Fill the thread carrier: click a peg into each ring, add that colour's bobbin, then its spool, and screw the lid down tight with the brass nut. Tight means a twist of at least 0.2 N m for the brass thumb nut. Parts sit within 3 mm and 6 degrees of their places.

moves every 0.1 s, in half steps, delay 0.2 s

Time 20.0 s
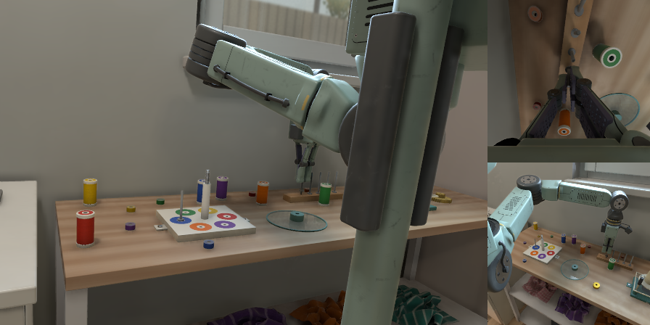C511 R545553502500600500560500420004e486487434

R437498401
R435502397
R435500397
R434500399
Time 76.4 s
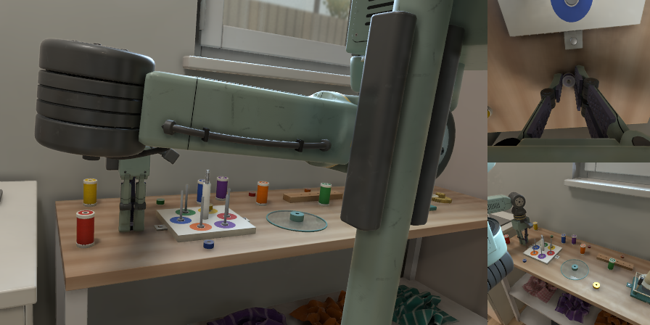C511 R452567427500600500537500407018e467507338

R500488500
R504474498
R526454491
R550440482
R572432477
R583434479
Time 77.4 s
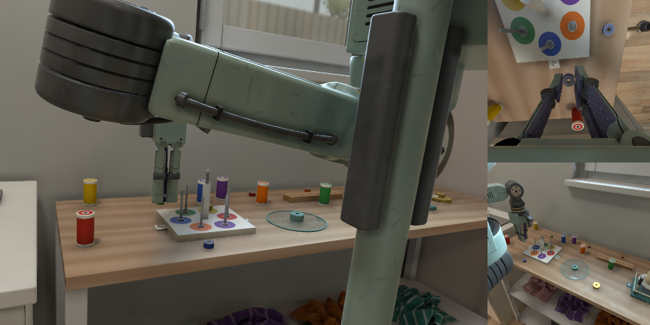C511 R470549423499600500537500407018e471497333

R593488548
R579500549
R554514538
R529522522
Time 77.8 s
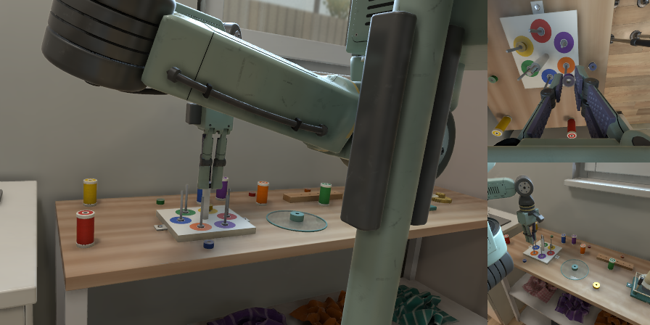C511 R489543429499600500537500407018e468490342

R509516508
hold
hold
hold
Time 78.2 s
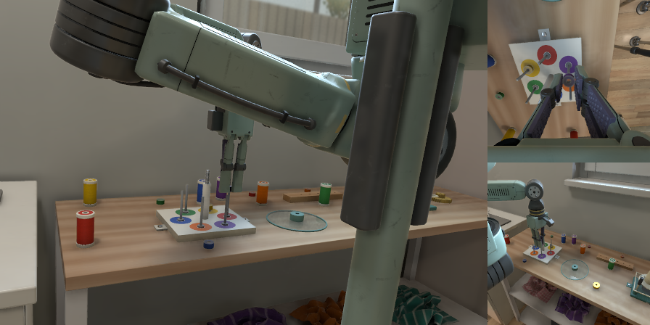C511 R497546434500600499537500407018e466489350

R502510501
R502520501
R500534500
R498544499
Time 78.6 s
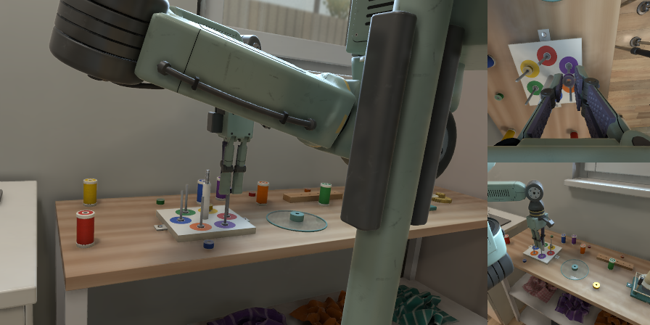C511 R497548434500600500537500407018e466489350

R500554500
R500556500
R500548500
R500530500
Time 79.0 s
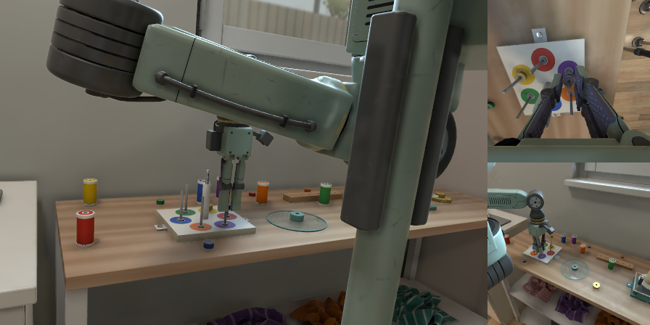C511 R497557434500600500537499407018e465493350

R500514500
hold
hold
R500502500500500500511
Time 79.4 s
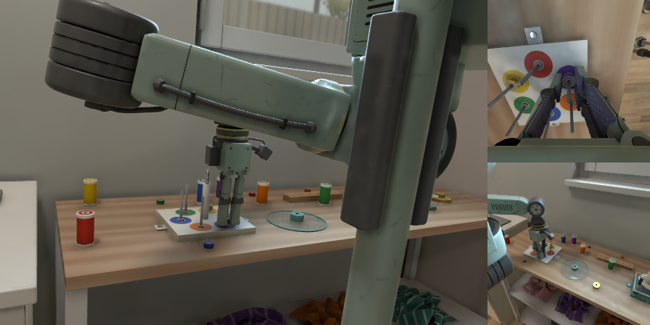C511 R497563434500600500537500407018e464496351

hold
hold
hold
hold
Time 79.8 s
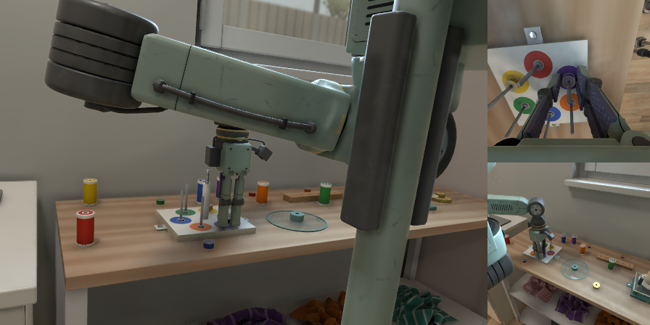C511 R497563434500600500537500407029e464496351

hold
R500476500
R500448500
R500418500
R499400502
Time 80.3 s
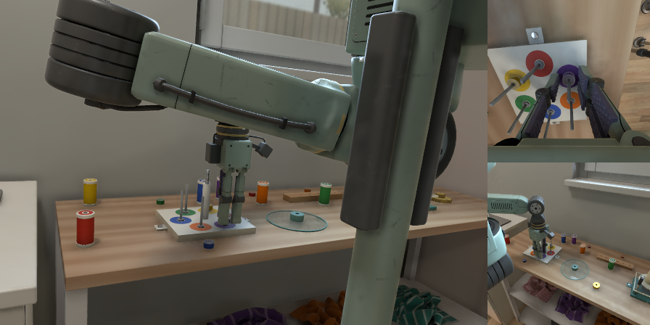C511 R497560434500600500537500407030e464496351

R489392509
R477398520
R454430542
R433466563500500500505
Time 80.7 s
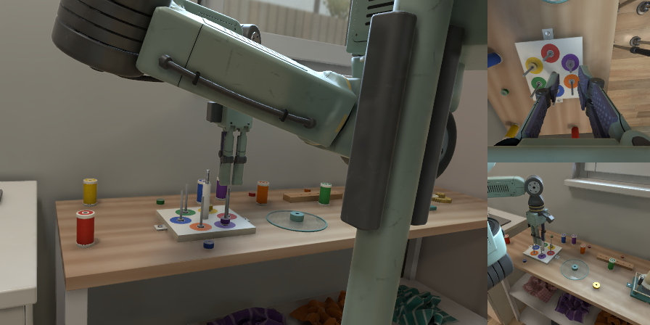C511 R496540435500600500537500407030e466487350

R421500574
R418522574
R419540573
R425556570
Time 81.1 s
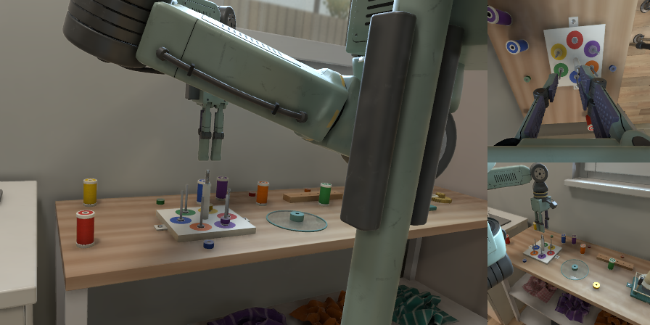C511 R482534448501600500537500407035e465484359

R431568565
R434574562
R438578557
R446574548
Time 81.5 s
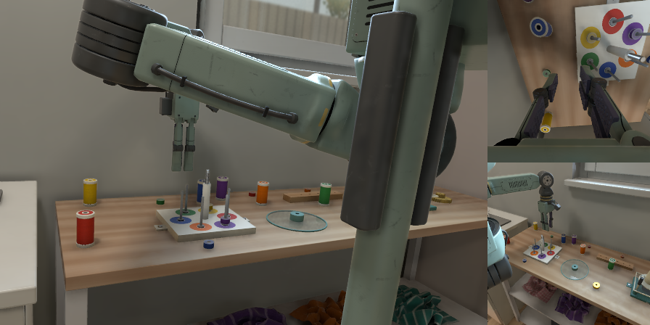C511 R468545461501600500537499407035e462490370

R464562533
R483546517
R495526506
R499510502
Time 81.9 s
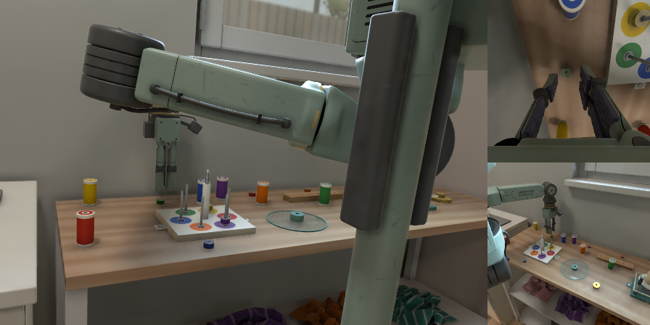C511 R458558470501600500537499407035e460498379

hold
hold
R499514502
R499530502
R499536502
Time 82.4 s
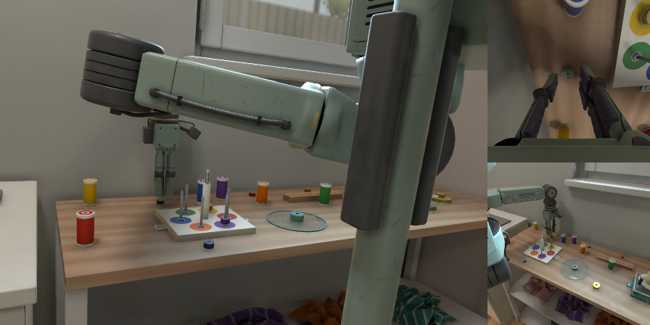C511 R458560470500600500537500407035e460500380

R500530500
R500516500
hold
hold
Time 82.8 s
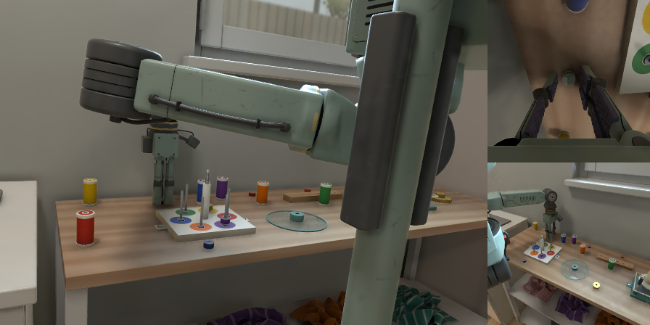C511 R458566471500600500537500407035e460503380

R500500500500500500480
hold
hold
hold
hold
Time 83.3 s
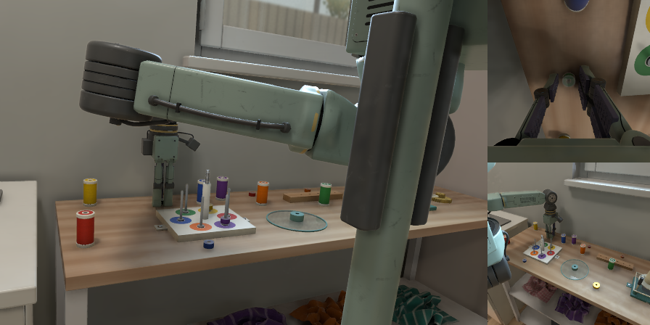C511 R458567471500600500537500407029e460503380

hold
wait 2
R500488500
R501474498
R510452488500504500500
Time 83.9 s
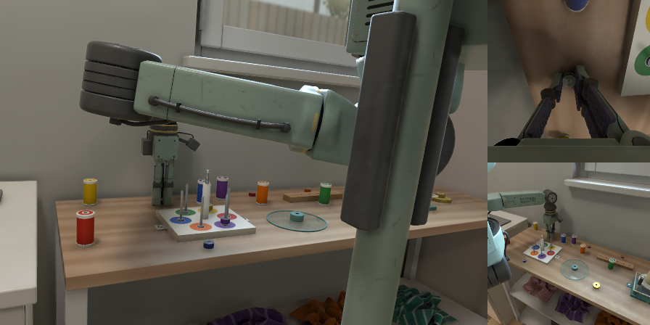C511 R458567471500600500537500407018e460503380

R521438473500510500500
R534432458500516500500
R542434444498520499500
R548442438498520499500
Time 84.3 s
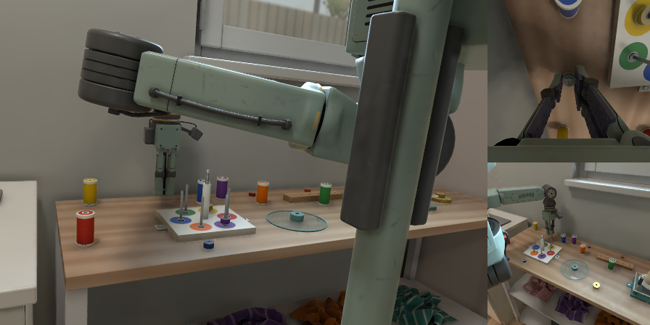C511 R460559468500600500534500406018e460499377

R549448437498522499500
R549464439498520499500
R544484446498518499500
R528506464498512499500
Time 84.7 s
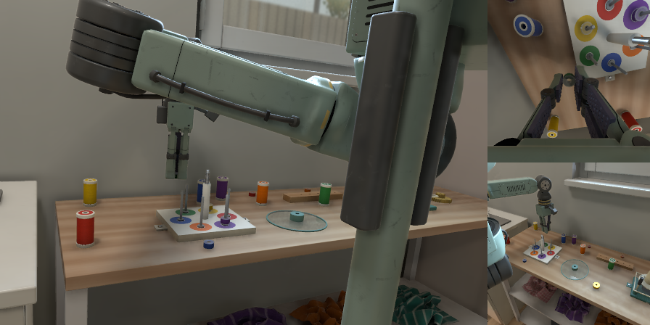C511 R469546456499600501520501402018e462492366

R513520485
R504518498
hold
hold
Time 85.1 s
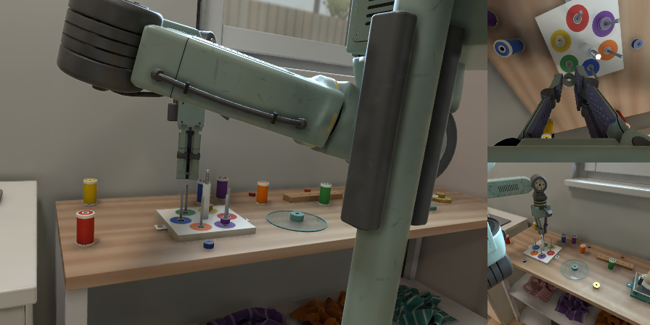C511 R475546448500600500512500401018e463492359

hold
R498510499
R500520500
R500534500
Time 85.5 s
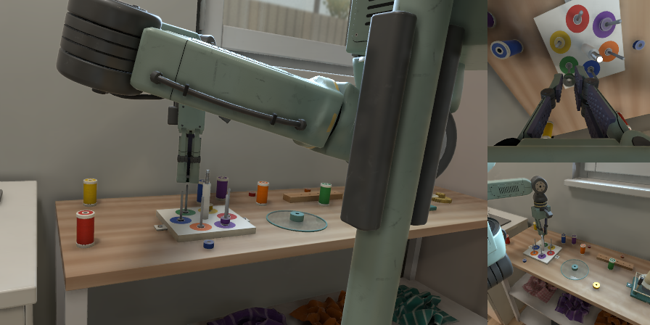C511 R475547448500600500512500401018e463493359

R499544502
R499554502
R500556500
R500546500
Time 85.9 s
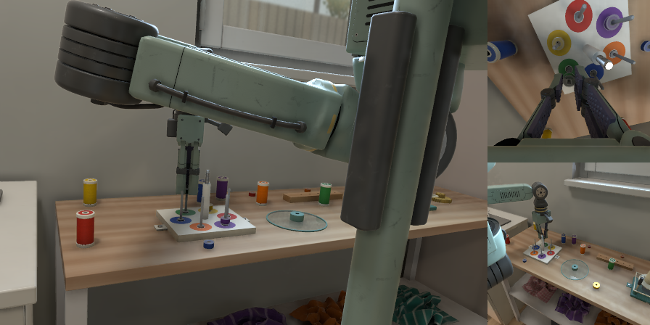C511 R475554448500600500512500401018e462496359

R501532498
R500514500
hold
hold
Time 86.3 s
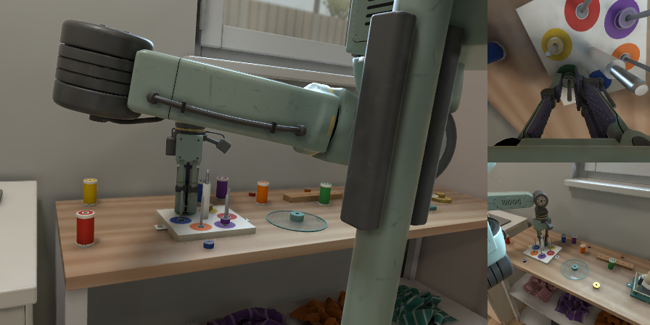C511 R475563448500600500512500401018e461500359

hold
R500502500500500500511
hold
hold
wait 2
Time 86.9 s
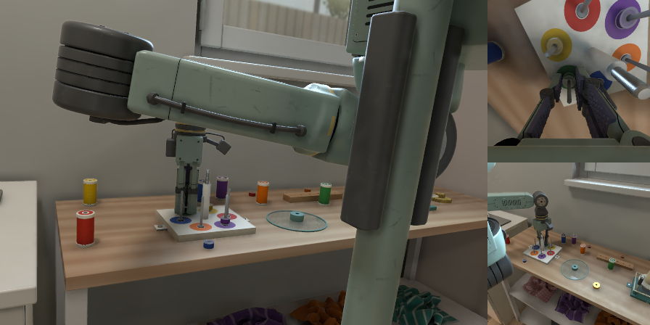C511 R475563448500600500512500401023e461501359

hold
R500478500
R500454500
R498422499
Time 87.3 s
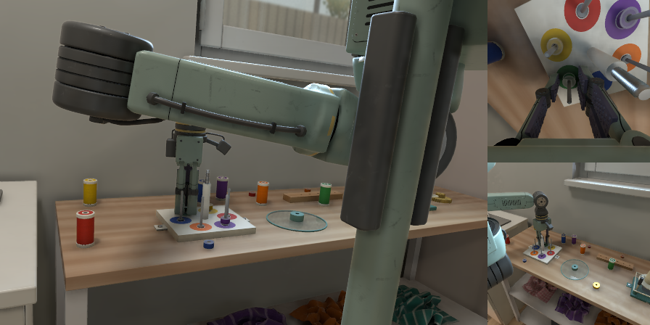C511 R475563448500600500512500401029e461501359

R498406493500502500500
R499412470500514500500
R501436443500528500505
R506468416500542500500
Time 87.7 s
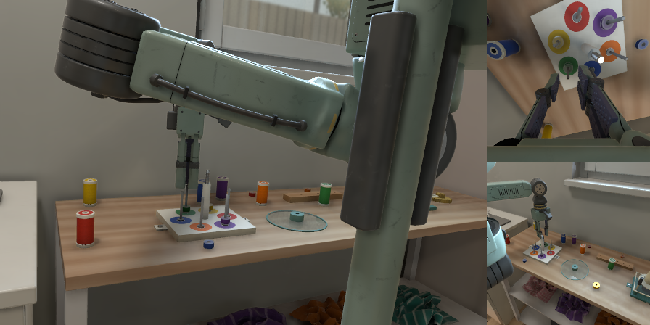C511 R475547447500600500510500401029e462494359

R515498402498550499500
R532514398498554499500
R547518406498554499500e538512409
R560528417498550499500e540504419
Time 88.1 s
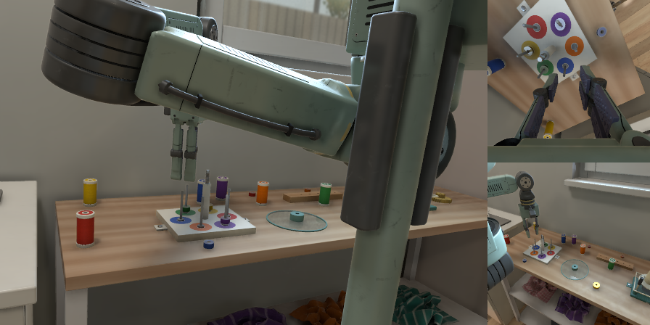C511 R477542430500600500481500402034e466494344

R564540428498546499500
R547562454498532499500
R525576477498518499500
R511570491
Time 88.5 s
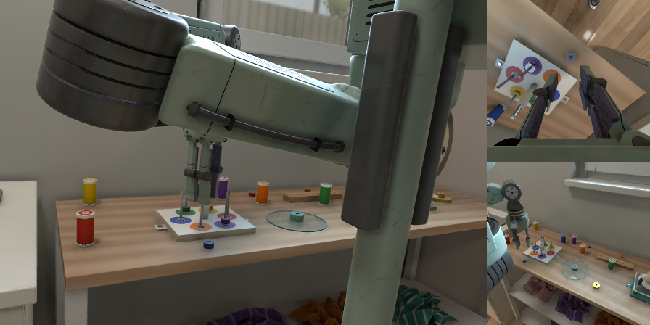C511 R489548414499600501449500414034e474498327

R505546497500502500500
R500522500
hold
hold
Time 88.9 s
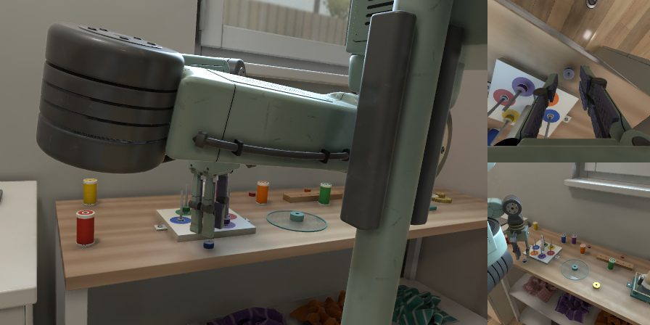C511 R491560412500600500445500416034e475506324

hold
R500514500
R500528500
R501534498
R500528500
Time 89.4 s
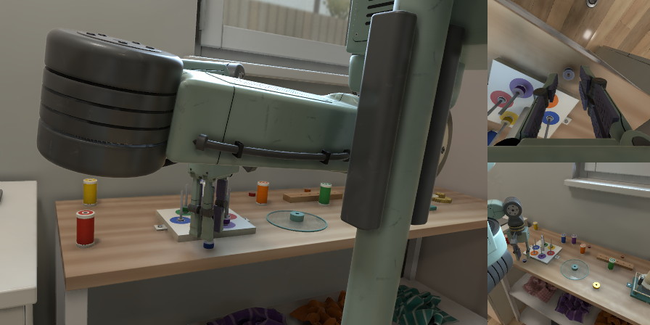C511 R491562413500600500445500416034e475506324

R500516500
hold
hold
R500500500500500500480
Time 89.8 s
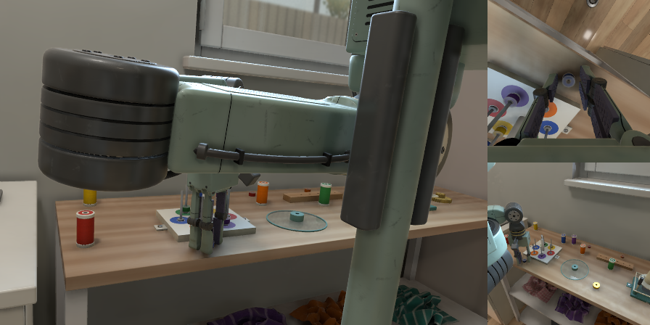C511 R491567412500600500445500416034e475509324

hold
hold
hold
hold
hold
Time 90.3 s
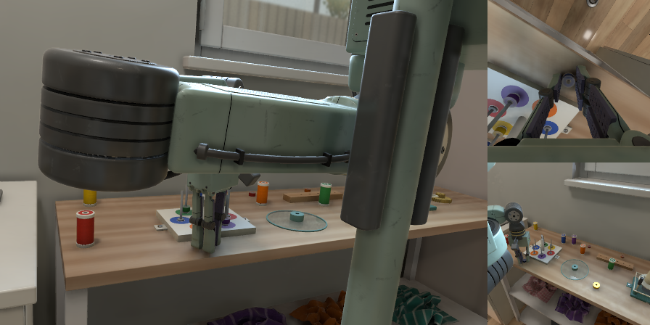C511 R491567412500600500445500416019e475509323

hold
hold
R500488500
R500472500
R500444500
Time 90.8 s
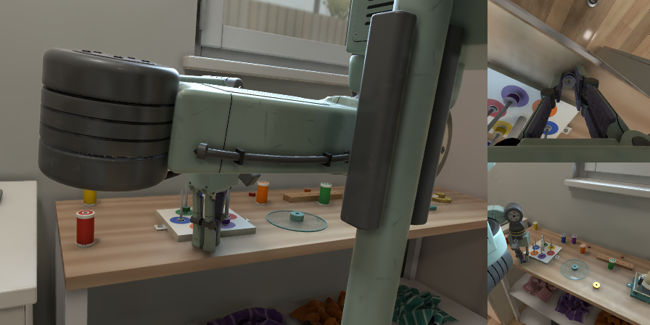C511 R491567412500600500445500416018e475509323

R496420505
R485410521
R473418540
R457446563
